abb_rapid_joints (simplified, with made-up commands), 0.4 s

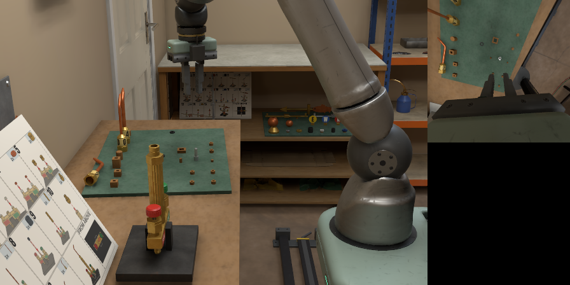R joints 6 25 -49 92 20 72 6, 416 -340 200, 0 1 -100, -90 -44 -1, 20. Torso joints 477. Base. Camera 291 985 549, 5 -94 -35, -100 -5 -2
MoveAbsJ [6.1,24.8,-48.6,92.2,19.7,72.0,5.5], v10, fine, tool0;
g_MoveTo 19.8;
Set_torso [476.9];
Set_base [0.0,0.0,0.0];

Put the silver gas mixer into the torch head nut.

MoveAbsJ [10.3,31.0,-43.3,100.9,24.9,57.9,-9.3], v300, fine, tool0;
Set_base [-0.1,0.0,0.0];
